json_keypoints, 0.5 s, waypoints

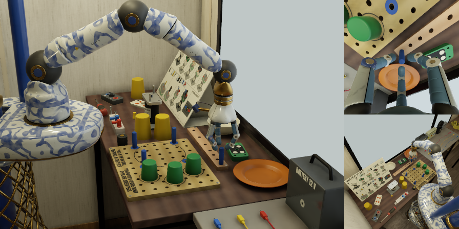R 627 -10 88, -1 0 -100, 76 65 -1, 29, tips 0 -23 147, 20 12 146, -19 11 146. Base. Camera 520 -1471 799, -3 92 -38, 100 4 0
{"arm": {"points": [628.0, -10.6, 207.6, 608.2, -26.5, 87.7, 645.7, 5.7, 87.4], "thumb": [0.0, -22.8, 146.7], "index": [19.8, 11.7, 146.1], "middle": [-19.3, 11.1, 146.3]}, "base": [0.0, 0.0, 0.000]}

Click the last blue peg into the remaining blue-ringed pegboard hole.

{"arm": {"points": [627.6, -11.4, 166.1, 608.7, -27.1, 46.0, 646.6, 5.2, 46.1], "thumb": [0.0, -22.6, 146.5], "index": [19.7, 11.2, 145.9], "middle": [-19.7, 11.3, 145.9]}, "base": [0.1, -0.1, 0.000]}
